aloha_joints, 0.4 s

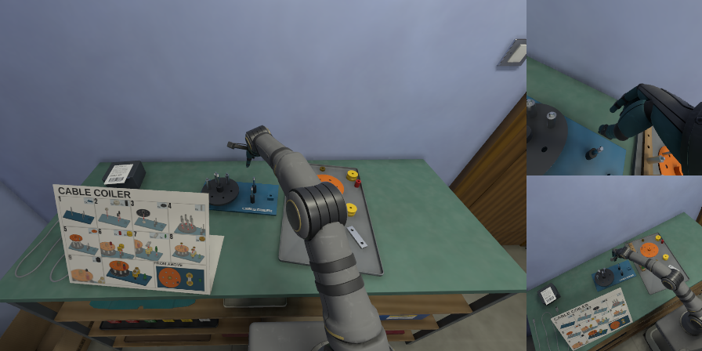R joints -16 47 4 57 -16 37 44, 677 198 151, 6 26 -96, 98 -22 1, 17, tips 13 19 105, 13 60 106, 5 37 62. Torso joints 517. Base. Camera 23 158 675, 74 -1 -68, -2 -100 0
[-0.277, 0.826, 0.063, 0.990, -0.277, 0.653, 0.775, 0.21, 0.013, 0.019, 0.105, 0.013, 0.060, 0.106, 0.005, 0.037, 0.062, 0.517, 0.000, 0.000, 0.000]

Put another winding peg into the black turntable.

[-0.200, 0.728, -0.079, 1.201, -0.296, 0.581, 0.895, 0.21, 0.013, 0.019, 0.105, 0.013, 0.059, 0.105, 0.005, 0.037, 0.063, 0.517, 0.000, 0.000, 0.000]
